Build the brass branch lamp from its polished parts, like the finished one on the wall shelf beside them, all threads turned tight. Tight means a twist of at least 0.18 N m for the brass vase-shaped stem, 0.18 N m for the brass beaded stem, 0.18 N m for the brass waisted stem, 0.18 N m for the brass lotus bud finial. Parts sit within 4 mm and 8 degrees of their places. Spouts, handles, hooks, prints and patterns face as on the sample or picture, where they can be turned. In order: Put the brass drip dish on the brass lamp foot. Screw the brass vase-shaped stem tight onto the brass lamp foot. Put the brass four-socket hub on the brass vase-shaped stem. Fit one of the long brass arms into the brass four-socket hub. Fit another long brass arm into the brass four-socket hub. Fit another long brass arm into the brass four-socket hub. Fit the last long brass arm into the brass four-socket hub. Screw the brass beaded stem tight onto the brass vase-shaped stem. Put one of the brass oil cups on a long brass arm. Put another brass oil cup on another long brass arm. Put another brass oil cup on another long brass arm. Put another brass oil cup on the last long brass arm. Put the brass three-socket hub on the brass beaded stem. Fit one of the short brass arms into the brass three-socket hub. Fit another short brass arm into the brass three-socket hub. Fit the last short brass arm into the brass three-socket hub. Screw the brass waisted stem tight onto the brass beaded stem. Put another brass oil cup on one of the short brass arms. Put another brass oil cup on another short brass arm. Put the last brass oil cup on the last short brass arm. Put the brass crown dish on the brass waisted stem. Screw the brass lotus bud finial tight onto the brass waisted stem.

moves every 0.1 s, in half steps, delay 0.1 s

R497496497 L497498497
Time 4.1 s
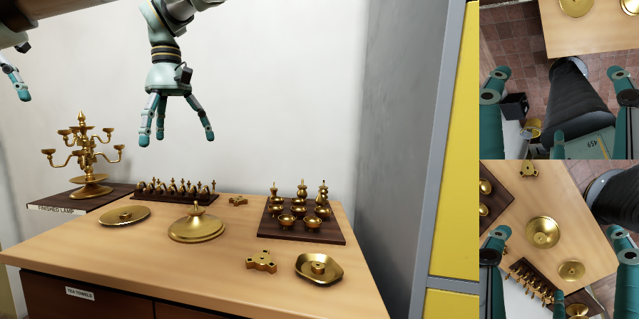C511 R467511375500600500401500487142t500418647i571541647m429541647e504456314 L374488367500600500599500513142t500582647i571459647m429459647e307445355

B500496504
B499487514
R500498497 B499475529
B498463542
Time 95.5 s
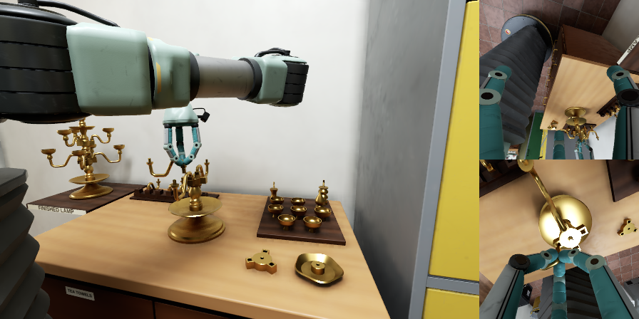C511 R467528397502600495537494407003t500489646i506504645m491506646e526484367 L346514369531595499454515587142t500582647i571459647m429459647e283487322

Rt499514492m515486488
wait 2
Rt499514492i491495495
R499498499
R497502500
R497506500500498500500
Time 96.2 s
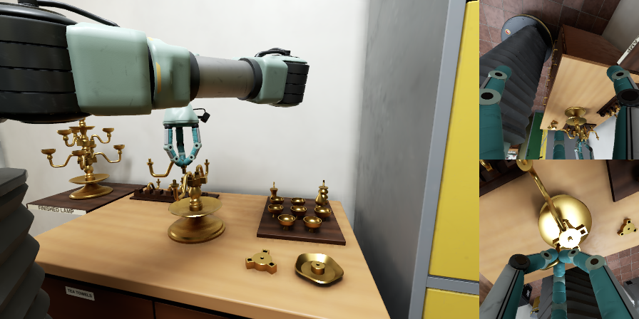C511 R467529397502600495537494407003t500489646i506504645m491505646e526484367 L346514369531595500454515587142t500582647i571459647m429459647e283487322

R499510499
R500512497
R500518497t499514492i492496496
R499522496501500501500
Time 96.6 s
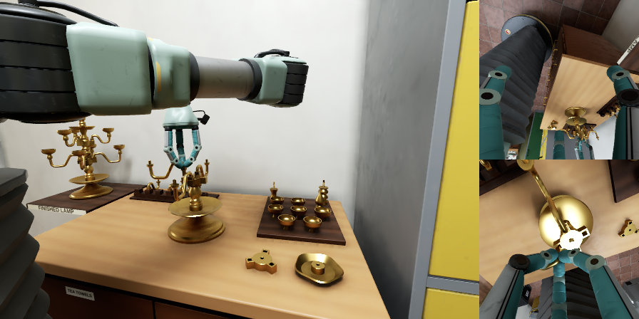C511 R467530397503600495538494408003t500489646i506504645m491505646e526484367 L346514369531595500454515587142t500582647i571459647m429459647e283487322

R499522496
R499518496
Rt499514492i493496496m515485488
Rt499514492
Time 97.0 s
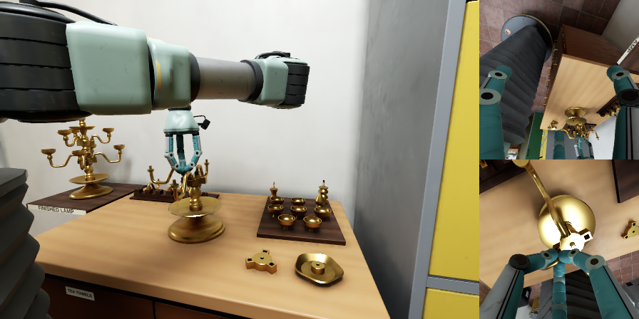C511 R467534397502600495538495408003t500489646i506504645m491505646e526485366 L346514369531595500454515587142t500582647i571459647m429459647e283487322

R500500497t499514492i493497497
Rt499514492
hold
hold
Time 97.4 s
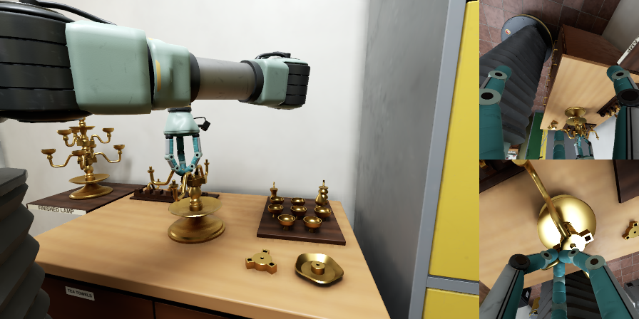C511 R467535397502600495538495408003t500489646i506504645m491505646e527485366 L346514368531595500454515587142t500582647i571459647m429459647e283487322

hold
Rt499514492i495497497m514485488
hold
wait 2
Rt499515492i494497498m515485488
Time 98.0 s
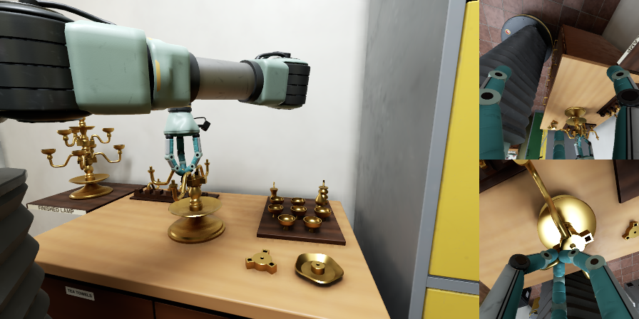C511 R467535397502600495538495408003t500489646i506504645m490505646e527485366 L346514369531595500454515587142t500582647i571459647m429459647e283487322

Rt499515491m515485487
Rt499515491
Rt499515492
Rt499514492i495498498m515485488
Rt499514492
Rt499514492i496498498
Rt499514492m514485488
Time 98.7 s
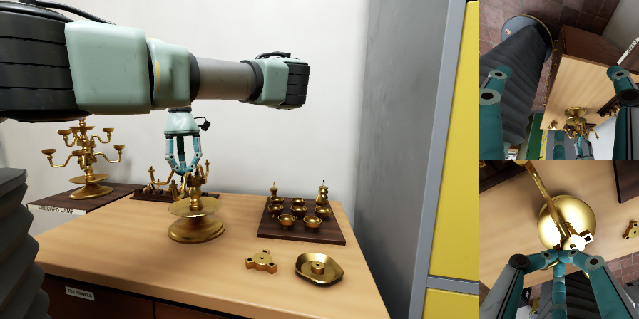C511 R467535397502600495538495408003t500489646i506504645m490505646e527485366 L346514368531595500454515587142t500582647i571459647m429459647e283487322

Rt499514492
Rt499514492
Rt499514492m515485488
Rt499514492
Rt499514492
Rt499514492
Rt499514492
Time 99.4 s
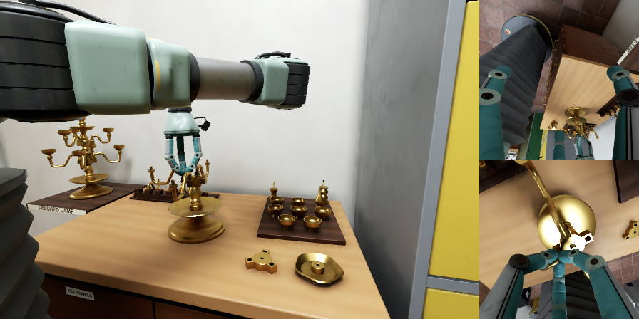C511 R467535397502600495538495408003t500489646i506504645m490505646e527485366 L346514368531595500454515587142t500582647i571459647m429459647e283487322

Rt499514492
Rt499514492
Rt499514492
Rt499514492
Rt499514492
Rt499514492
Rt499514492
Rt499514492
Rt499514492
Rt499514492
Rt499514492
Rt499512493m514489489
Rt499505497i498499499m506494496
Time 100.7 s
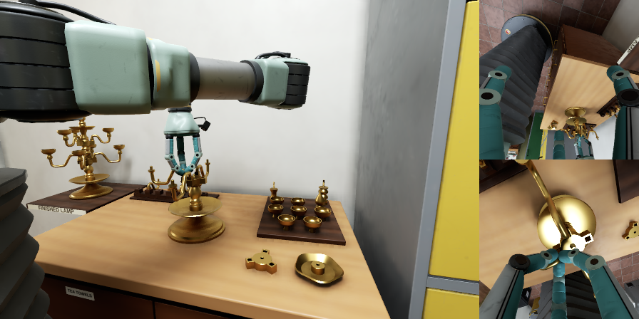C511 R467535397502600495538495408003t500489646i506504645m490505646e527485366 L346514368531595500454515587142t500582647i571459647m429459647e283487322

Rt500499500i501500500m499500500
Rt500498500i502501500m498501500
Rt500497500i503502501m498501500
R497496497t500497500i504502501m497502500
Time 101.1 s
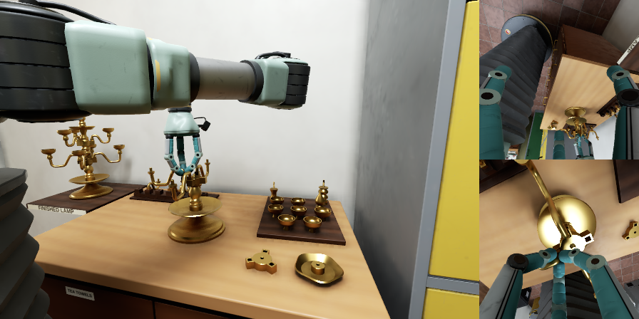C511 R467535397502600495538495408007t500487646i507505645m488507647e527485366 L346514369531595500454515587142t500582647i571459647m429459647e283487322

R497490497t500498500i502501500m498501500
R496474498t500495500i506503501m496502500
R496454501i506503501m497502500
R489442518500496500500i506503501
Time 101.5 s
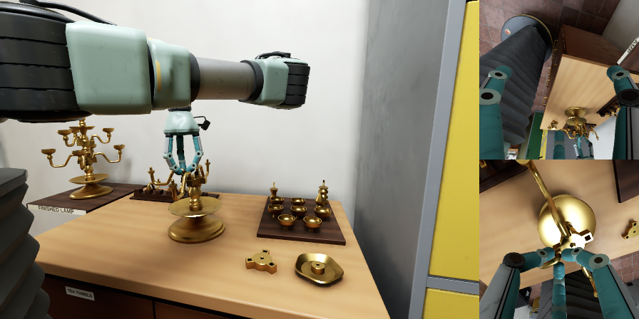C511 R467533397502600495538495408016t500483646i512507646m485508646e526485366 L346514369531595500454515587142t500582647i571459647m429459647e283487322

R479442539500492500500
R460468572500484500500
R443502604500480500500
R430538630499474501500
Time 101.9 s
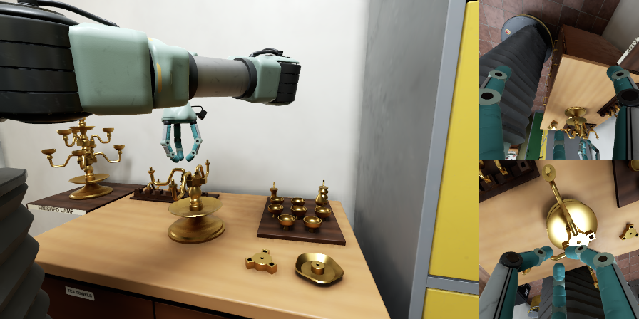C511 R464526404502600495542495409022t500481646i516509646m484509647e523483370 L346514368531595500454515587142t500582647i571459647m429459647e283487322

R422564645500472503500
R420580653500470503500
R419586654503470503500
R420588653503470503500
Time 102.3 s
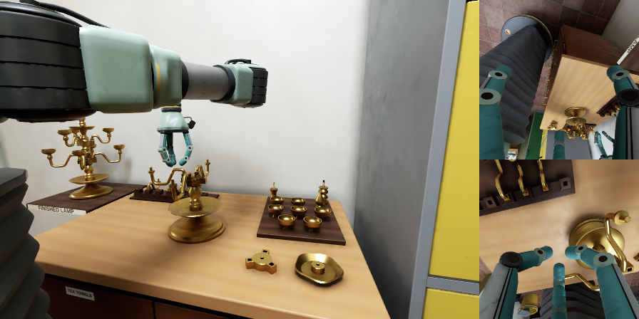C511 R452535426502600494555494416022t500481646i516509646m484509647e509483384 L346514369531595500454515587142t500582647i571459647m429459647e283487322

R423588647504470502500
R434582626504474502500
R447572598504478502500
R465554565
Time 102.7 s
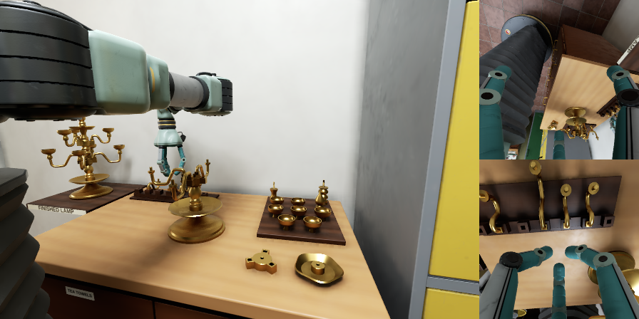C511 R441548447501600494566495425022t500481646i516509646m484509647e489488396 L346514369531595500454515587142t500582647i571459647m429459647e283486322

R480534537
R492518515
hold
hold
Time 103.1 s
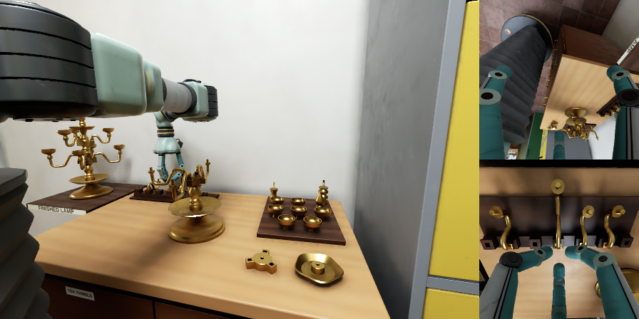C511 R438554454501600495570496428022t500481646i516509646m484509647e479491399 L346514369531595500454515587142t500582647i571459647m429459647e283486322

hold
hold
R497502497
R497510497500498500500
R499522496
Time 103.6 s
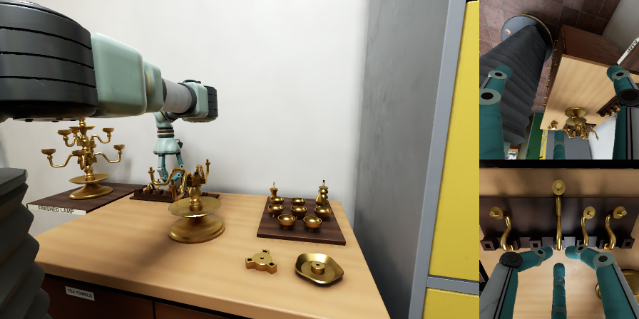C511 R438555454501600496570496428022t500481646i516509646m484509647e479492399 L346514369531595500454515587142t500582647i571459647m429459647e283486322

R500534497
R500536497
R500530497t500504500i497498500m504498500
R500518497i496498500
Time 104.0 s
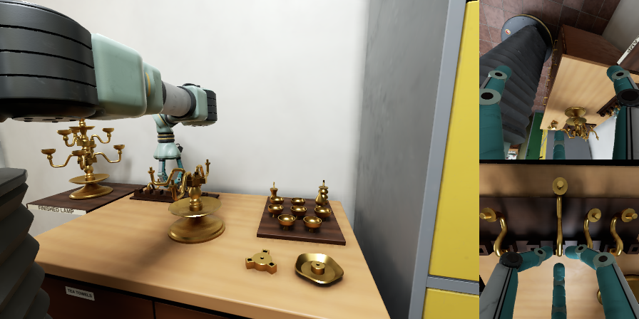C511 R438560454501600495570496429022t500481646i516509646m484509647e478494399 L346514369531595500454515587142t500582647i571459647m429459647e283487322

Rt500504500i496498500m504498500
R499500496t500504500i496498500m505497500
R499498496t500504500i496498500
Rt500504500i496497500m504498500
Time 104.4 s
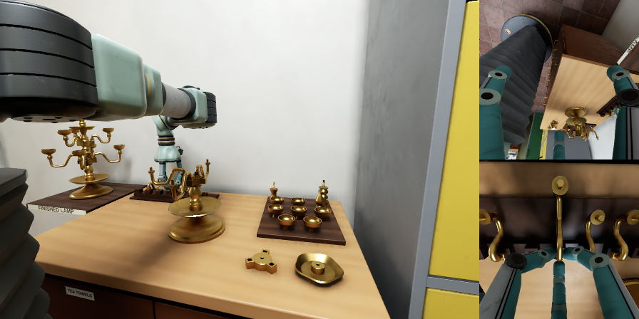C511 R438562454501600495570496429011t500486646i512507647m489507647e478495399 L346514369531595500454515587142t500582647i571459647m429459647e283487322

Rt500501499i497498498m503498498
Rt500508495i488493492m512493492
Rt500515491i480488485m520488485
R500494497t500517490i478487484m520488485
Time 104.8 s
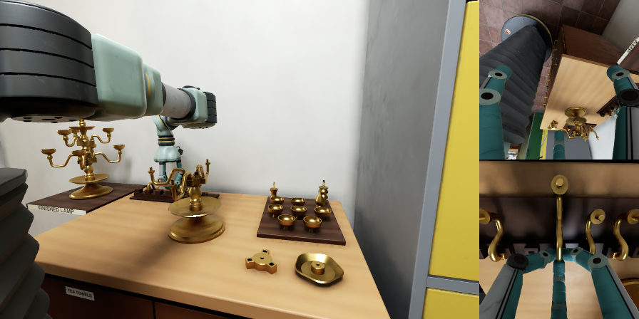C511 R438562454501600495570496429005t500489645i510506646m492505645e478496399 L346514368531595500454515587142t500582647i571459647m429459647e283486322

R500488497t500519488i476485481m523487482
R502472496500502500500t500519488i476485481
R503452492500504500500t500517490i478486483m521488484
R512424478500514500500t500519488i476484480m523487481
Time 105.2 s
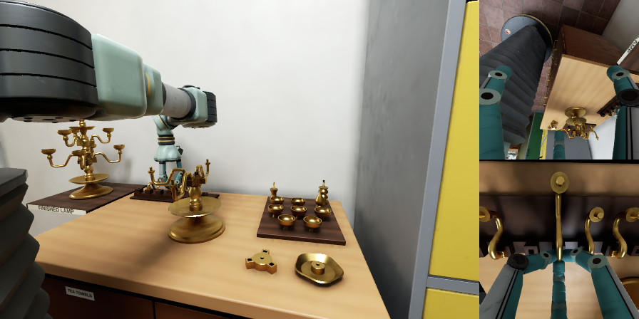C511 R438561454501600495570496429003t500490645i509506645m493504645e478495399 L346514369531595499454515587142t500582647i571459647m429459647e283487322

R524400461501524499500
R541384438501542499500m523487482
R557378417501556499500
R568378399500568500500
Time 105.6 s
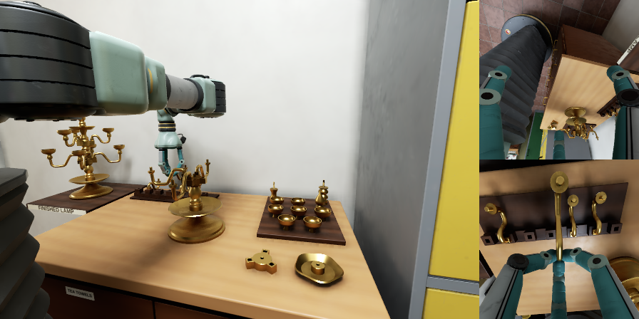C511 R442547449501600495560496420003t500490645i509506645m493504645e485489397 L346514369531595499454515587142t500582647i571459647m429459647e283486322

R574380391500574500500
R577384386499578499500
R580388383499580499500
R581402379497584500500
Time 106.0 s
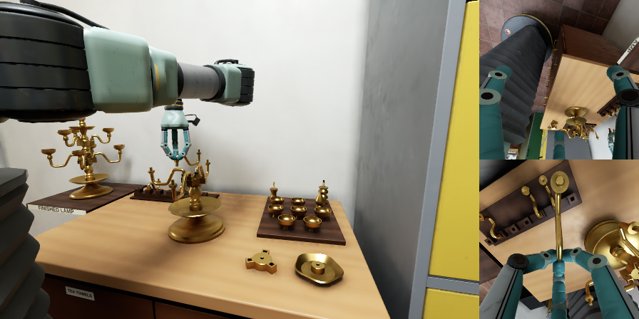C511 R453530434499600496527497404003t500490645i509506645m493504645e502482389 L346514368531595500454515587142t500582647i571459647m429459647e283487322

R584422376497586500500
R589454369497590500500
R592486366496594498500
R590516368494592500500
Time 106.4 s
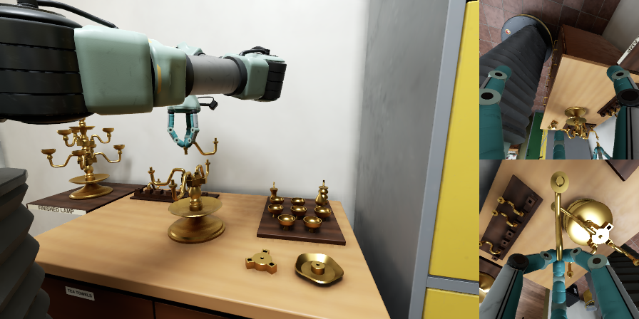C511 R465519416497600497483496402003t500490645i509506645m493504645e517480376 L346514368531595500454515587142t500582647i571459647m429459647e283487322

R583536377494584500500
R565544402496566498500
R544546430497548500500i476483480m523488482
R524536459497530500500
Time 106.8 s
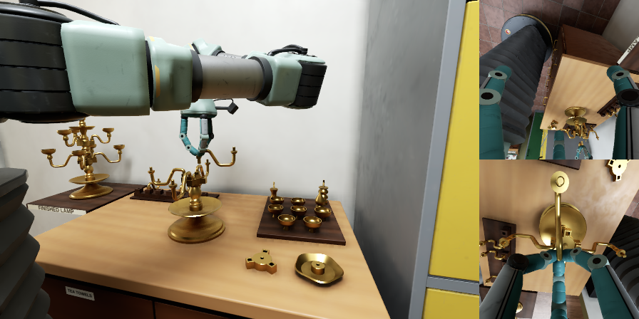C511 R478524399495600496444494417003t500490645i509506645m493504645e531485359 L346514368531595500454515587142t500582647i571459647m429459647e283487322

R512526478
R505512490499506499500
hold
hold
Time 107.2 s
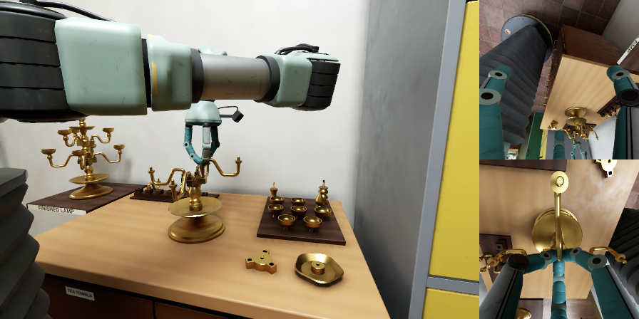C511 R480528395495600496436493423003t500490645i509506645m493504645e535486353 L346514369531595499454515587142t500582647i571459647m429459647e283487322

hold
R499498496
R499500496
R497502494i477482480m523489483
R497506494
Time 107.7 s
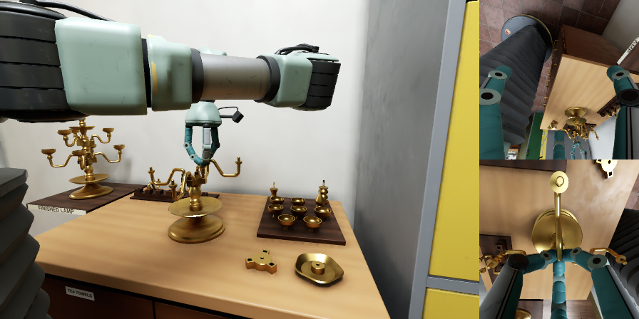C511 R480529395495600496437494423003t500490645i509506645m493504645e535486353 L346514368531595500454515587142t500582647i571459647m429459647e283487322

R497510494
R499514496500502500500
R499518496
R500522497
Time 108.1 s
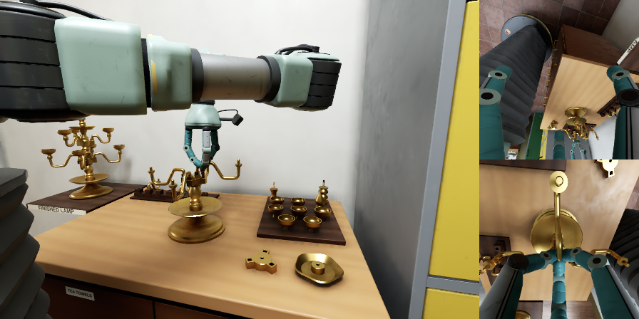C511 R480531395495600496436494423003t500490645i509505645m493504645e535487352 L346514369531595500454515587142t500582647i571459647m429459647e283487322

R499522496
R500518497
R499512496
hold
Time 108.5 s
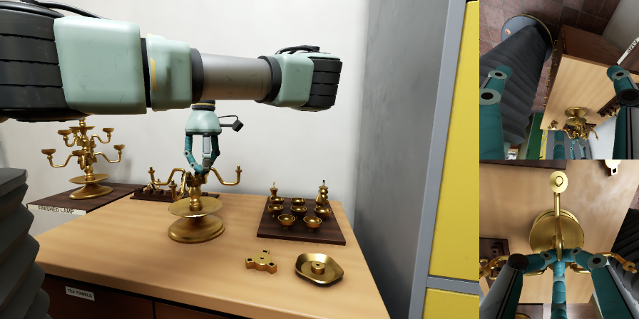C511 R480534395495600496436493423003t500490645i509505645m493504645e535487351 L346514369531595500454515587142t500582647i571459647m429459647e283487322

hold
hold
R499498499
hold
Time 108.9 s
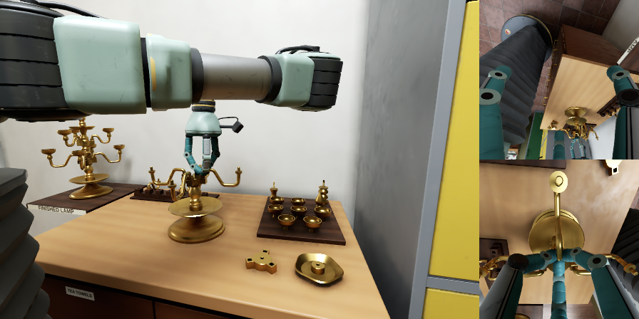C511 R480535395495600496436493423003t500490645i509505645m493504645e535487351 L346514368531595500454515587142t500582647i571459647m429459647e283487322

hold
hold
Ri477481480m522489484
hold
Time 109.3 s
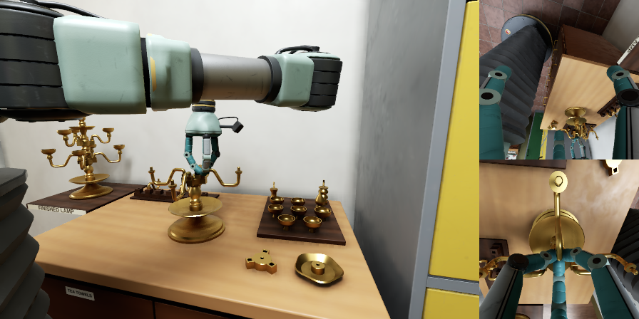C511 R480535395495600496436493423003t500490645i509505645m493504645e535487351 L346514368531595500454515587142t500582647i571459647m429459647e283487322

hold
hold
hold
Rt501520487m522490484
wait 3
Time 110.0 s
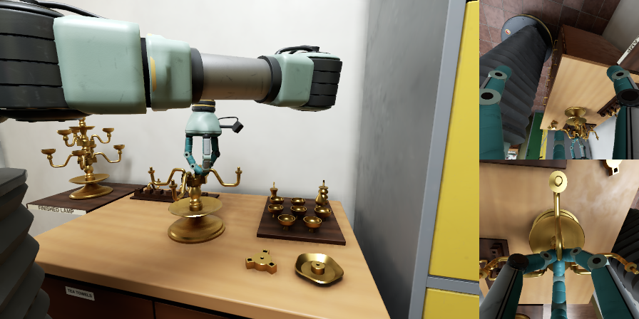C511 R480535395495600496436493423003t500490645i509505645m493504645e535487351 L346514369531595500454515587142t500582647i571459647m429459647e283487322

hold
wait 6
Rt501520487i477480479m521490485
hold
hold
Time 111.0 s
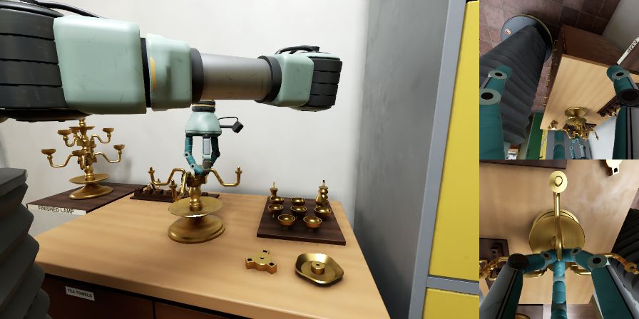C511 R480535395495600496436493423003t500490645i509505645m493504645e535487351 L346514369531595500454515587142t500582647i571459647m429459647e283487322

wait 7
Rt501521487m521491486
hold
hold
hold
Rt501515491i482487487m515493491
R499498496500498500500t500505498i495495497m504498498
Rt500499500i501500500m499500500
Rt500498500i502501500m498501500
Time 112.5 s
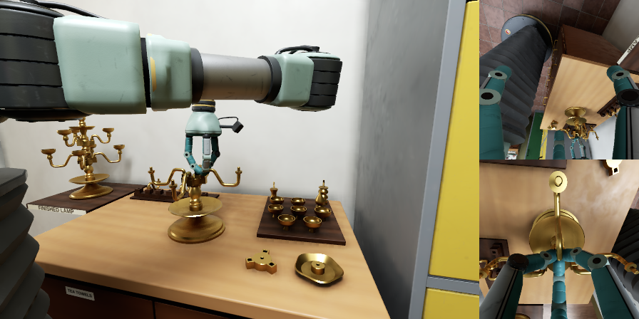C511 R480535395495600496436493423004t500489645i510506646m493504645e535487351 L346514369531595500454515587142t500582647i571459647m429459647e283487322

R499492496t500497499i502501499m497502500
R500484497
R500466497
R499454499
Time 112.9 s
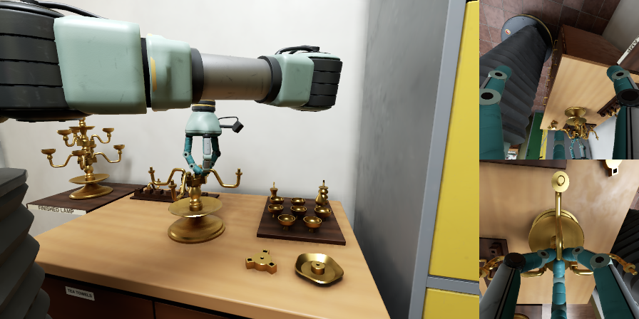C511 R480534395495600495437493423010t500486645i512507645m491505645e535487351 L346514369531595500454515587142t500582647i571459647m429459647e283487322

R497452497t500500501i501501501m497501501
R497460497t500499501i502501501m496502501
Rt500498501m496502501
Rt500498501i502501501m497502501
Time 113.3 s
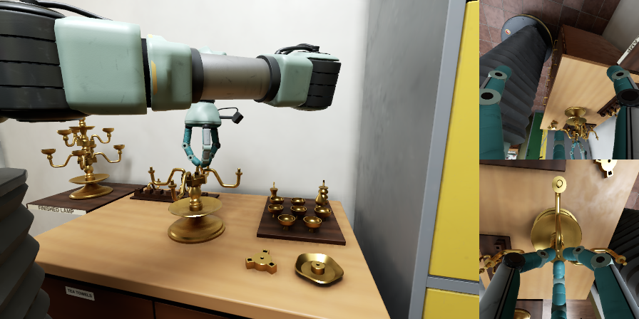C511 R480528395495600496437493423013t500485645i513508646m488506645e535486353 L346514368531595500454515587142t500582647i571459647m429459647e283487322

Rt500498501
hold
hold
B497497502
B489487507
